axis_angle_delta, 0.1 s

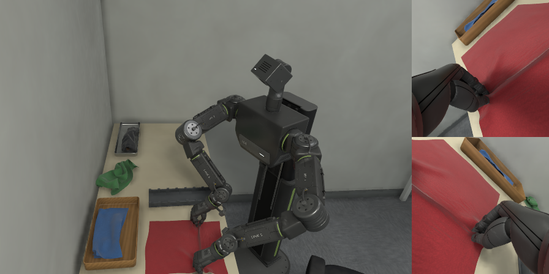R 421 16 13, 2 0 -100, 85 -52 2, 0, tips 13 31 104, 19 41 105, 4 41 105, -11 38 102, -23 40 92. L 533 198 12, -1 -5 -100, -85 52 -2, 0, tips 14 -32 104, 19 -42 105, 4 -41 104, -11 -38 102, -23 -40 92. Base. Camera 1031 778 1069, -53 -66 -52, -80 59 7

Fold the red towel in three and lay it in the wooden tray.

right position: 0.0 -0.1 -0.2; rotation: -0.99 -0.12 0.02 0.1; thumb: 0.4 2.7 -1.3; index: -0.3 -1.7 -0.8; middle: 0.0 -0.5 -0.3; ring: 0.0 0.1 0.0; little: 0.0 0.0 0.0
left position: 0.0 0.0 -0.2; rotation: 0.26 0.89 -0.38 0.1; thumb: 0.3 -2.6 -1.3; index: -0.4 1.6 -0.8; middle: 0.0 0.7 -0.3; ring: 0.0 0.0 0.0; little: 0.0 0.0 0.0
base: 0.0 0.0 0.0
